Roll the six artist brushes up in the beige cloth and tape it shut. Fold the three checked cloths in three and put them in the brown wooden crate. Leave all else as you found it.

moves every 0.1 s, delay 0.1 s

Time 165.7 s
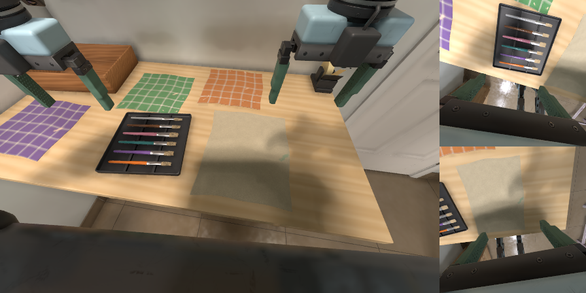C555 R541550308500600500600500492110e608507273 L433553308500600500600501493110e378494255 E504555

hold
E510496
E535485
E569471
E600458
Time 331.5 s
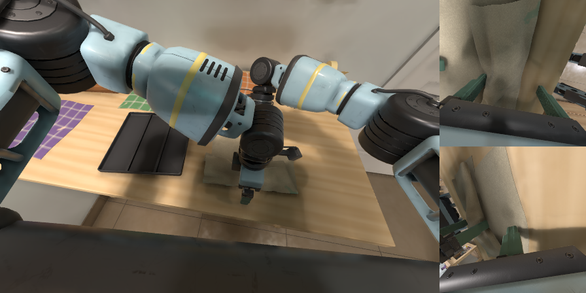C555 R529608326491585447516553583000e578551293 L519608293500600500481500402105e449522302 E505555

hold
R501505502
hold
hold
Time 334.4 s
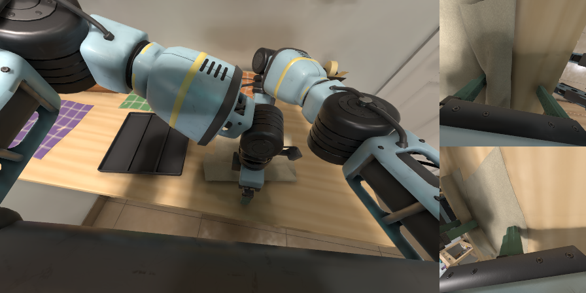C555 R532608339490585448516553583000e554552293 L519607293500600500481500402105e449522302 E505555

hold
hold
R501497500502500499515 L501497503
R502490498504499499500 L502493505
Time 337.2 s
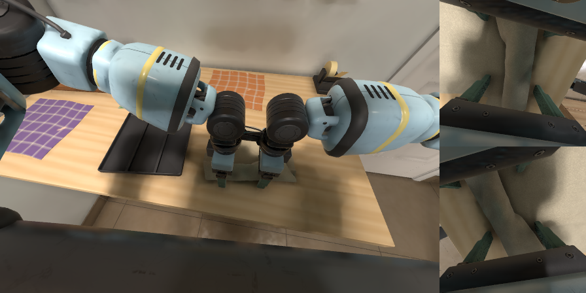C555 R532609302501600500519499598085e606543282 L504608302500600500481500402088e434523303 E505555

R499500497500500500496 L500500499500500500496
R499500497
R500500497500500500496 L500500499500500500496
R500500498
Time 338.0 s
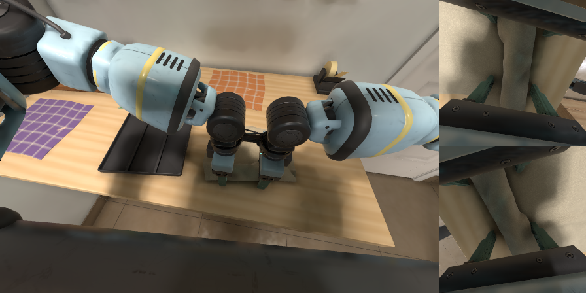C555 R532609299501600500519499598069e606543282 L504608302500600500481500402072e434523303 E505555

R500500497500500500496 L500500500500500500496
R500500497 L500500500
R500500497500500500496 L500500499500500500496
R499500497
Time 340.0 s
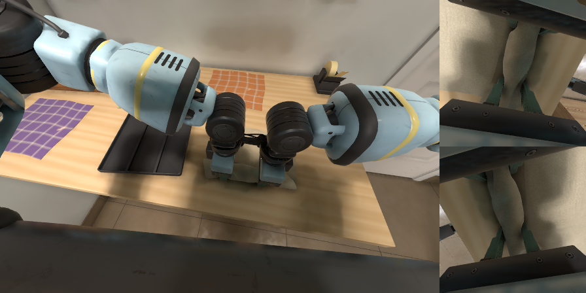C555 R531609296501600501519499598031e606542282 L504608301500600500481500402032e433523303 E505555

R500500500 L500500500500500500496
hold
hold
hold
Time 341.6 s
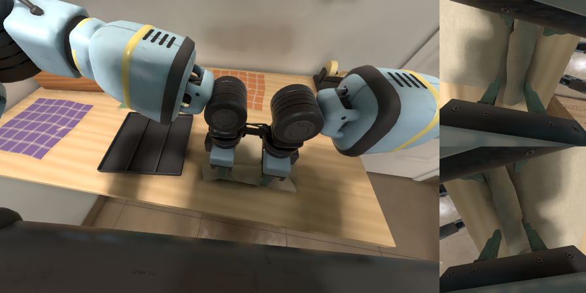C555 R531599296500600500518500598049e606537282 L504598302500600500481500402048e432516301 E505555

R510496522500500500494 L507497525500500500494
R512502527 L508502530
R512501528500500501496 L508502531500500500496
R512501527 L508501531
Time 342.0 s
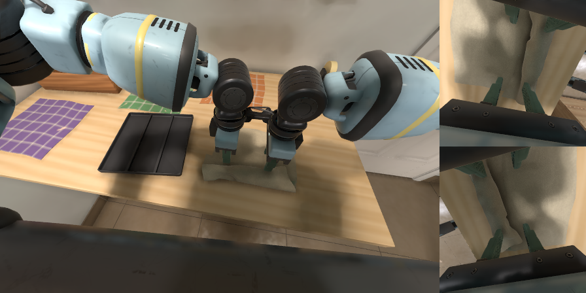C555 R536598307499600499518501598039e608537281 L507598313500600500481500402038e434520302 E505555

R513501527500500500495 L508501531500500500496e512508502
R513501528 L508501531e514505501
R513501528501500500496 L508502530500500500496
R512501528 L508501530501500500500
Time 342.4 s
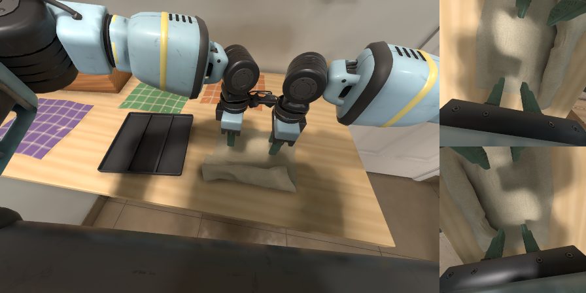C555 R542599319499600499518501598030e608538281 L511598327500600499481499402030e440523303 E505555

R512502526e497499502 L508502529
R509507519 L506508522
R505514512 L504514514
R502517509 L503518510
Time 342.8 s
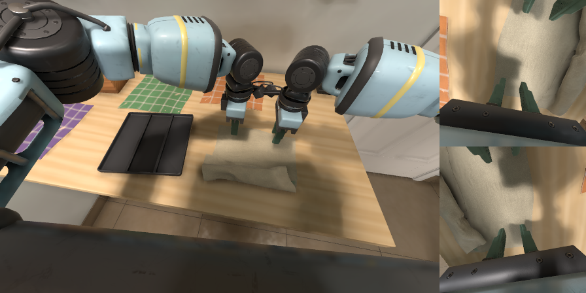C555 R546602327499600500518500598030e607539281 L513601336500600499481499402030e446529304 E505555

R502516508 L503516508
R502510505 L501511505
hold
hold
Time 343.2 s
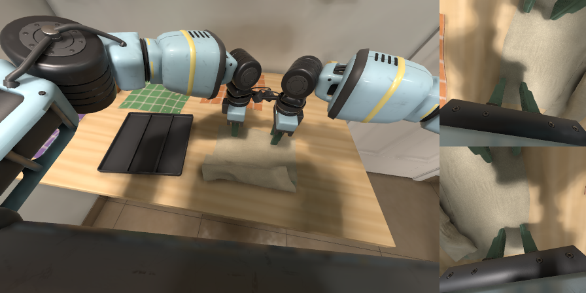C555 R546606330499600500518500598030e606541282 L514605338500600500481500402030e448532304 E505555

hold
R501503503 L501502502
R502505506500500499500 L501505504
R502506507 L501506505
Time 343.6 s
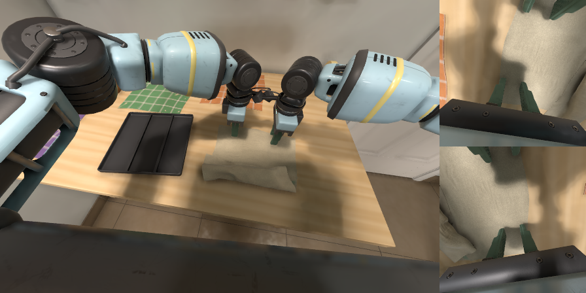C555 R547607331500600500518500598030e605542282 L514606339500600500481500402030e448533304 E505555

R502505507 L501505505
R501504504 L501503503
hold
hold
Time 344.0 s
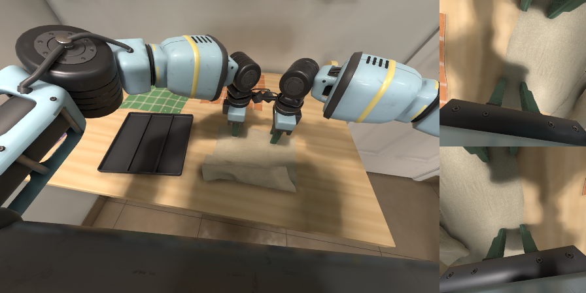C555 R547609333500600500518500598030e604543283 L515608341500600500481500402030e449535304 E505555

hold
L500501500
R500501500 L500502500
R500503500 L500503500
R500504500 L500503500
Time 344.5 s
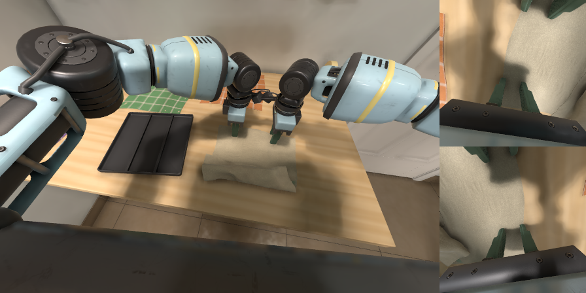C555 R547609333500600500518500598030e604543283 L515608341500600500481500402030e450535304 E505555

R500503501 L500504500
R500504501
R500504500500500500494 L500503500500500500495
hold
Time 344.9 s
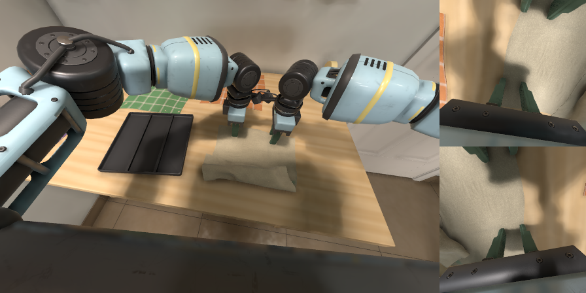C555 R547610333500600500518500598029e604544283 L515608341500600501481501402028e450535304 E505555

R500503500 L500503500499500500500
hold
R500503500499500500497 L500504500499500500496
hold
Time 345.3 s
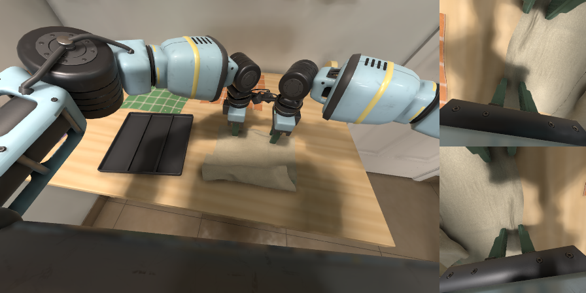C555 R547609333500600500519500598021e604543283 L515608341500600500481500402021e450535304 E505555

hold
L499503500
R501503500500500500496 L499503499500500500497
L500503500500500500506
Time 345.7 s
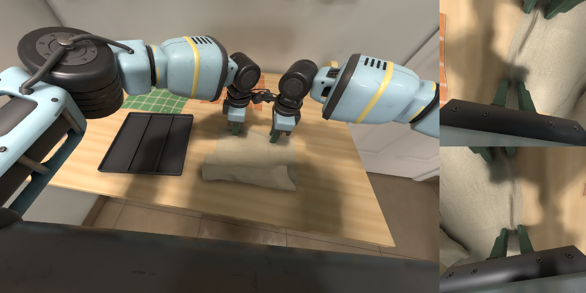C555 R547609333500600500519500598018e604543283 L515608341501600500481501402018e449535304 E505555

hold
hold
R500504500499500499496 L500503500499500500497
hold
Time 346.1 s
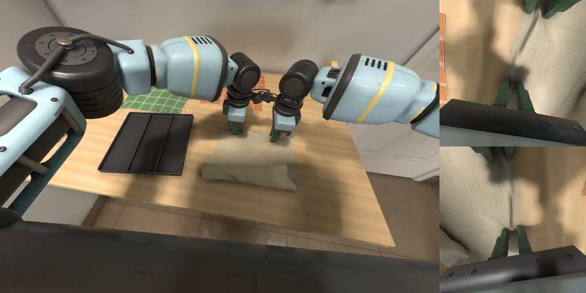C555 R547610333500600500519500598014e604544283 L515608341500600500482500402014e450535304 E505555

L500504499
hold
R501503499500500500496 L500503499500500500496
hold
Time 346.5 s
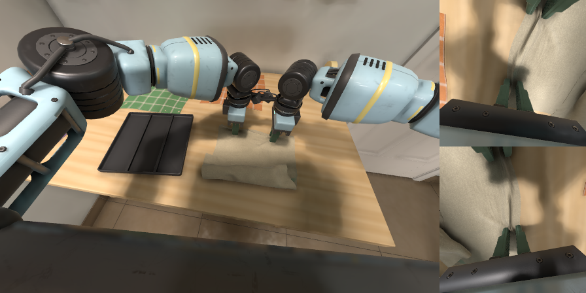C555 R547609333501600500519499598010e604543283 L515608341501600500482501402011e449535304 E505555

hold
hold
R500504500499500500497 L499504500499500501497
hold
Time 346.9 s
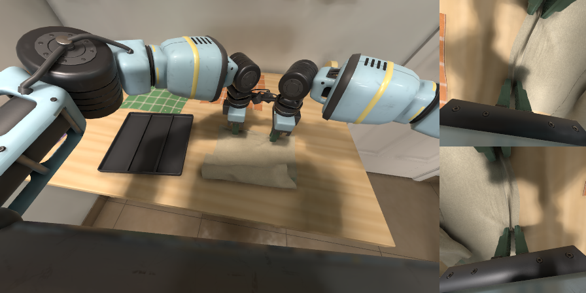C555 R547609333500600500519500598006e604543283 L515608341500600500482500402006e450535304 E505555

L500503500500500500503
hold
R501503500500500500497 L499503500499500500497
hold
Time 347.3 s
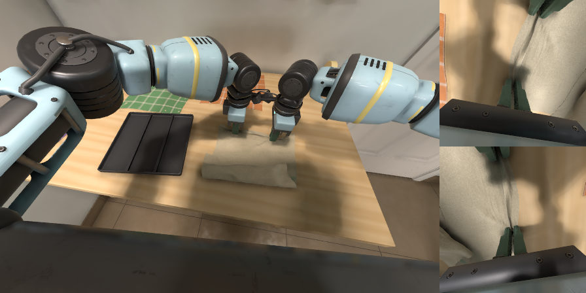C555 R547609333500600500519500598002e604544283 L515608341500600500482500402002e450535304 E505555

R501503500499500500505 L500504500500500500505
R501504500
R501504500500500500495 L500503500500500500495
R501503500
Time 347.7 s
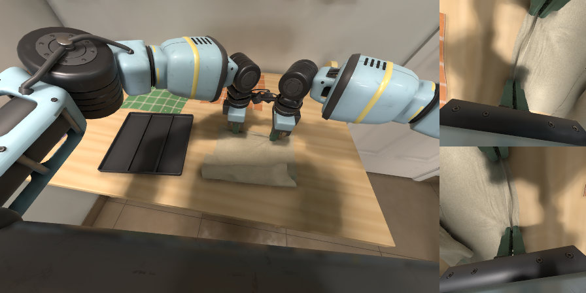C555 R547610333500600500518500598002e604544283 L515608341500600500482501402002e449535304 E505555

hold
hold
R501504500
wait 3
R502498502499500499500 L500500503499500501500
R502493505 L500496507
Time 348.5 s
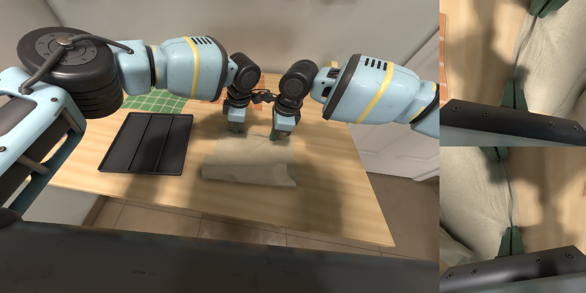C555 R547609333500600500518500598002e604543283 L515608341500600500482500402002e450535304 E505555

R502492509 L501494511
R502494510 L502495513
R503496511 L502497514
R503497512 L502498515
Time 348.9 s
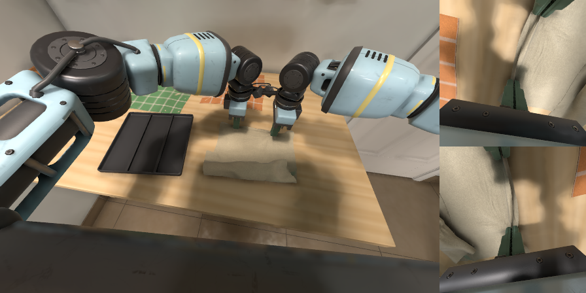C555 R548606337500600500518500598002e602543284 L516606346500600499482499402002e454537303 E505555

R503497512 L502498516
R503497511 L502498516
R503498510 L501498513
R502498507 L501497510
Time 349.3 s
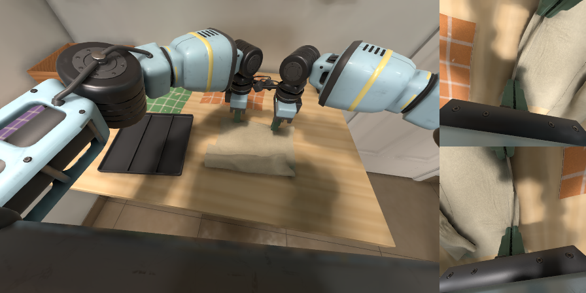C555 R549605342500600500518500598002e600542285 L517605352500600499481499402002e460539302 E505555

R501493501 L499490503
R500487495 L498482496
R499483492501500499500 L497478492501500500500e485480502
R499482491 L497478491502500500500e486479503
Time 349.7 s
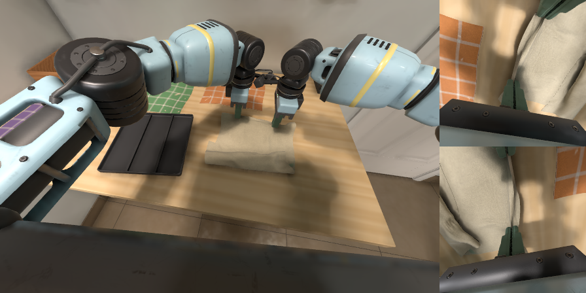C555 R549601341501600500518500598002e601540285 L517599351500600500481500402002e458535302 E505555

R499482490501501500500e507488496 L497479490e486480501
R499484488501501500500 L497481488501500500500
R499484488501500499500 L497480487
R498485488501500499500 L497481486501500500500
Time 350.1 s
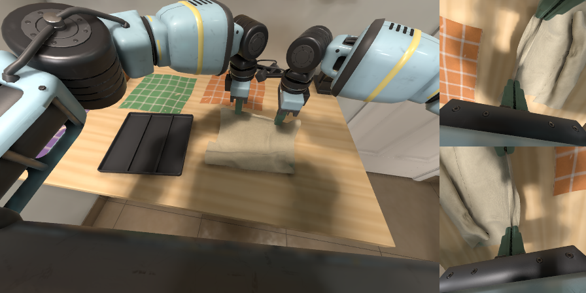C555 R548594337501600502519498598002e603537284 L516591347500600502481502402002e454529303 E505555

R498485488502500499500 L497481486502500500500
R498486487502500500500 L497483485502500500500
R498487485502500500500 L496484483502500500500
R498488484502500499500 L496485482502500500500
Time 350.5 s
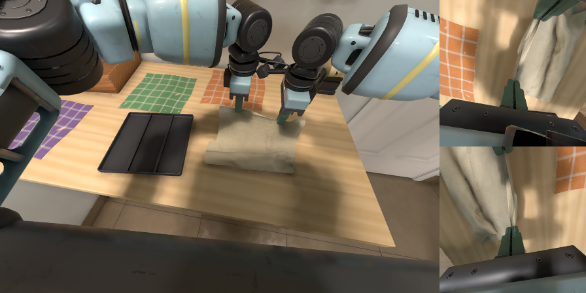C555 R547587331501600505519495598002e607533281 L515583340501600505481505402002e446521302 E505555

R497489484502500499500 L496486481503500499500e486483497
R497490484502500499500 L496488481503500499500e487483496
R497492483503500499500e506491494 L496490480503500500500
R497493482503500499500 L496491479503500500500
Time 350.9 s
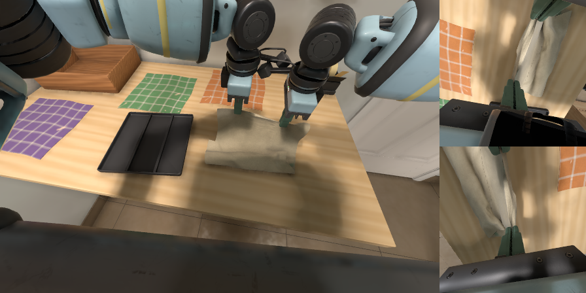C555 R545583324503600509519490598002e609530279 L513578332502600510481510402002e440514301 E505555

R497495482503500499500 L496493478503500499500
R497496481503500499500 L496495478503500499500
R497497481504500500500 L496495478503500500500
R497498481504500500500 L496497478503500500500
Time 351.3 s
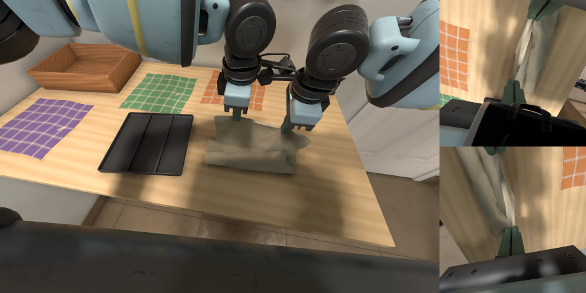C555 R544581316503599515518485597002e612528276 L511576322503599515481515403002e435510299 E505555

R497499481504500499500 L496498478504500499500
R497499482504500498500 L496499478504500499500e493488494
R497501483504500499500 L496501480504500499500e496488494
R497503484504500499500 L496503481504500500500
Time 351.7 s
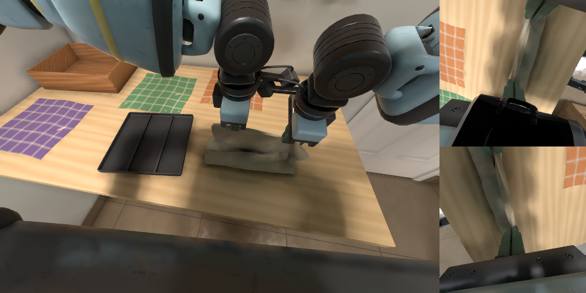C555 R542580308505598521518478596002e614527275 L510575313504598521482521404002e432505297 E505555

R497505485504500499500 L496504482504500500500
R497506485504500499500e501496499 L496506482504500499500
R498507485504500499500e501496499 L497508482505500499500
R498507486505500499500e498500501 L497509482505500499500
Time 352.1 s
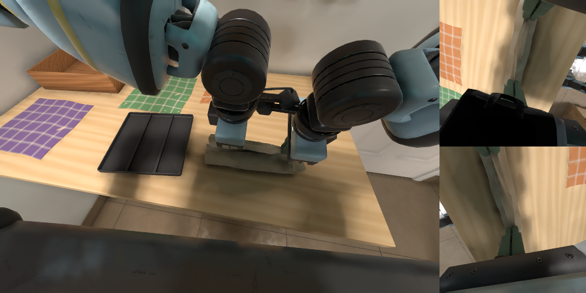C555 R541583301506596527518472594002e614526275 L508578305505596528482528406002e432502295 E505555

R498509486505500499500 L497510483504500499500
R498509487504500499500 L497511485504500500500
R498510488504500499500 L497512486504500500500
R498511489505500499500 L497513486505500499500
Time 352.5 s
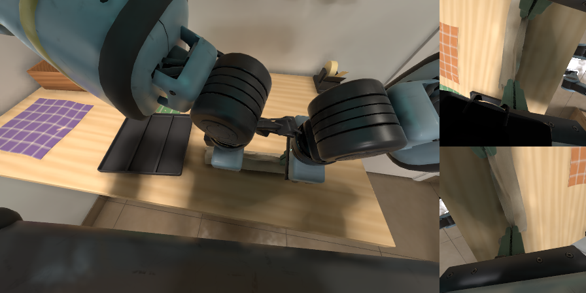C555 R540587295507594534517465592002e613528276 L507583299506594534482535408002e434501295 E505555

R498512489505500499500 L497515486505500499500
R499513490504500499500 L498515487504500499500e512500500
R499513492504500499500 L498516489504500500500
R499509496 L498515491504500500500
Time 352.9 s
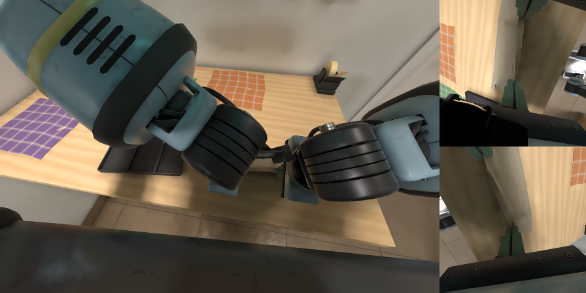C555 R539592291508591540517459590002e610531278 L506589293508591540483541411002e439502295 E505555

L498510494
hold
hold
hold
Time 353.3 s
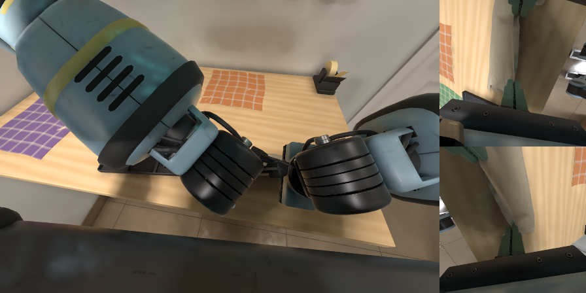C555 R539593291508591541517458589002e610531279 L506592292508590542483543411002e441503296 E505555

hold
hold
R500505497498501500500 L499505497498500500500
R499509494495501501500 L499511494495499501500
R499511493494500502500 L498513493494499501500
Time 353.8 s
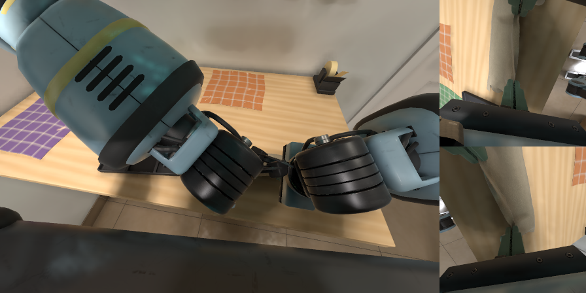C555 R539594290508592539517460590002e610533279 L505593291508591540483541410002e441505297 E505555

R500511493494500502500 L498512493494500501500
R500511494494500501500 L499512494494500501500
R500511496495500500500 L499512496495500501500
R500512496495500500500 L499512496495500501500
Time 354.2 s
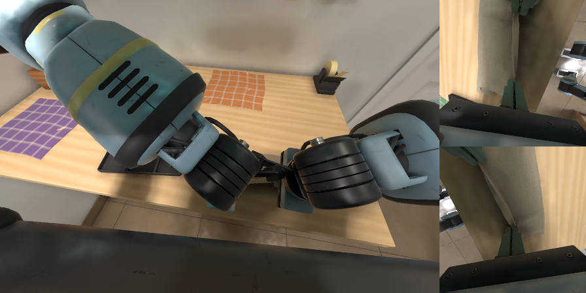C555 R538599288506595530518469593002e611536278 L505598289506595532483533407002e441509299 E505555

R500512496496500501500 L499512497496500501500e503506502
R500511498496500501500 L499511498497500501500
R500510500 L499509500497500501500
R500509501498500500500 L499509501
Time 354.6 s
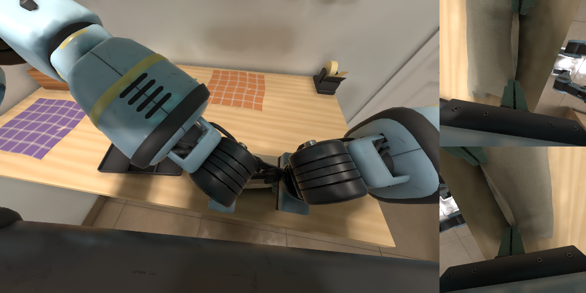C555 R538604286505597525518475595002e611539278 L505603287505596527483527405002e441512300 E505555

R500508501498500500510 L499509501498500501510
R501505500498500500507 L500506500499500500507
R501502500 L500501500499500500500
hold
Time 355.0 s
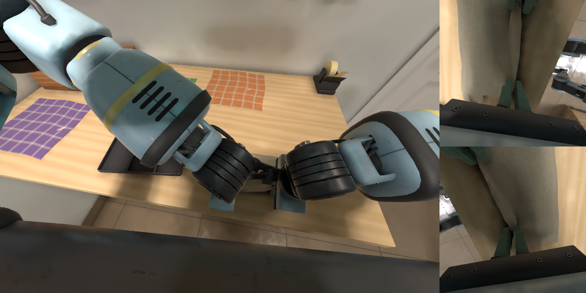C555 R539607286505597522518478596008e612541278 L505606288505597524482525405008e441514300 E505555

R499500500500500500508 L501500501500500500508
hold
R500500500 L500500500
hold
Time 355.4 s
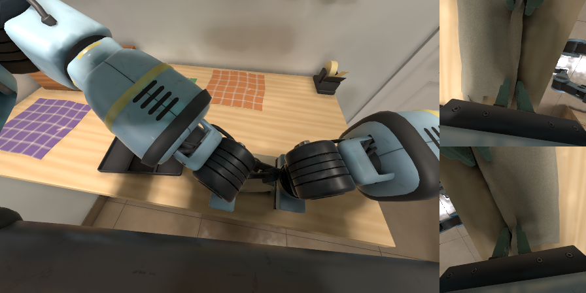C555 R538607286505597522518478596016e612541278 L505606288504597524482524405015e441514300 E505555

R500500500500500500508 L500500500500500500509
L500500500
R500499500500500500506 L500499500500500500506
R500494499499500501500 L500494499498500500500
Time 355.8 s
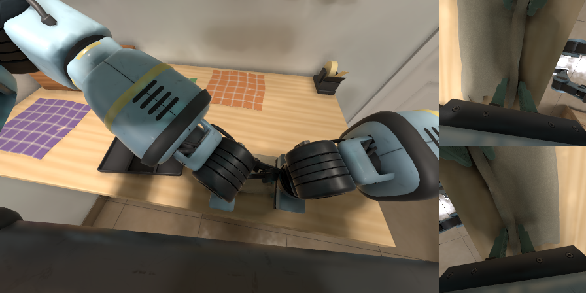C555 R538607287505597522518478596029e612541278 L505606288504597524482524405030e441514300 E505555

R500488498497500501506e501490498 L500488498496500501506
R499485498495500501500e502487498 L500485497496500501500
R499486499495501501512 L499486498496500501511
R499489505496500501500 L500489505495500501500
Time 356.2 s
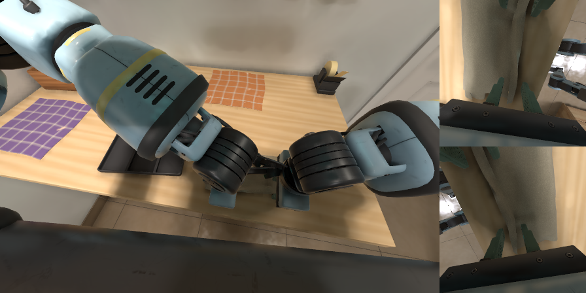C555 R538602286503598517519483597042e613537277 L505601287503598519482519404043e438511300 E505555

R498493511496500500511 L500493513495500501511
R497494514496500500500 L501495516495500500500
R496494514496500501511 L501495516496500500512
R496494513496500501500 L501494516496500501500
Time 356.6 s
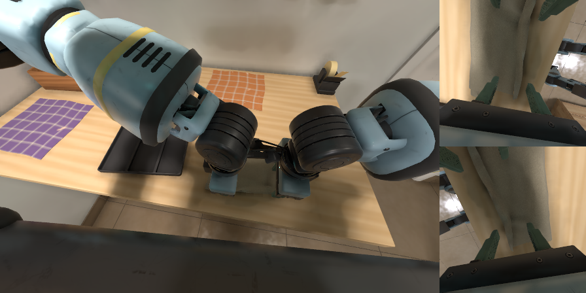C555 R537598290503599511519489598065e612536278 L505598292503599512482512402065e434513300 E505555

R497495513496500501509 L501495516496500501508
R498497516497500501500 L501497518496500501500e497503501
R498500518497500500508 L502500520497500501508
R498501518497500500500 L503501521497500501500
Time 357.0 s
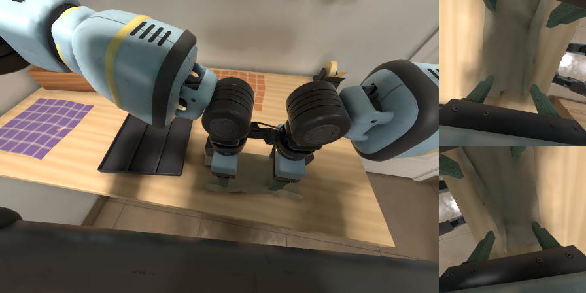C555 R536597297501600506519494598085e610536279 L505596299501600506482506402085e433515301 E505555

R498501518497500501508 L502501521497500500509
R498501517497500501500 L502501522498500500500
R499501516 L502501520498500500500
R500500511499500500500 L502501512
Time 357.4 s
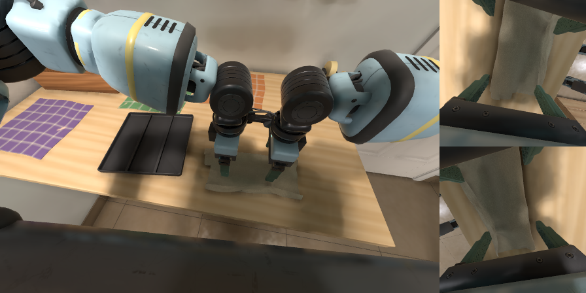C555 R535597304500600501519499598094e608537281 L506597308500600501482501402095e433519302 E505555

R500500504 L501500504
L500500500500500500500
hold
R500501500500500500497 L500501500500500500496
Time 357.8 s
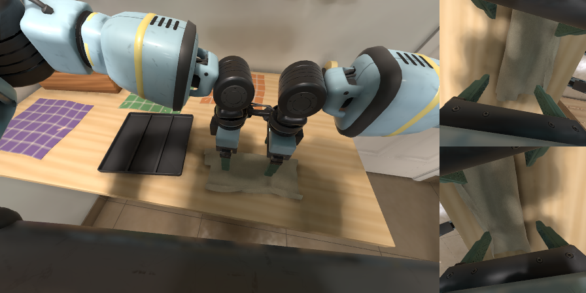C555 R535597306500600500519500598094e607537281 L507597310500600500482501402095e433519302 E505555

R499505500 L500506501
R499510499500500500494 L501511501499500501496e505503501
R499513499 L501513501
R500514500e501504500 L501512501
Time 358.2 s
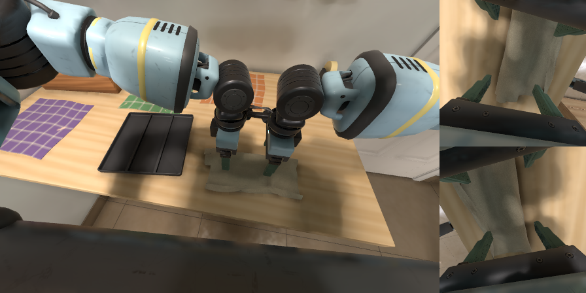C555 R535600306500600500519500598088e607539281 L507600311500600500482499402088e435521303 E505555

R500514500500500501500e500504500 L500513500
R499513500 L500513500
R500513500 L500513500
R500512500500500500493 L500513500500500500493
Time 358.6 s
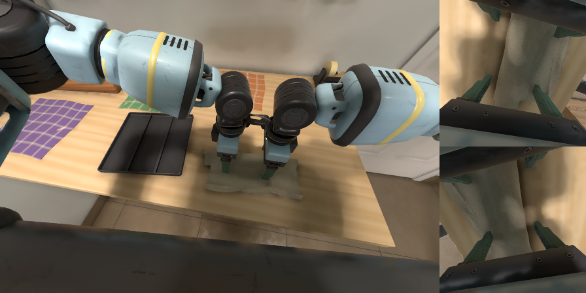C555 R535606306500600500519500598088e607541281 L507605311500600499482499402088e436524303 E505555

R500507500 L500508499
R500503499500500500491 L500503499500500500486
R500500498 L500500499
R500500498500500500493 L499500499500500500480
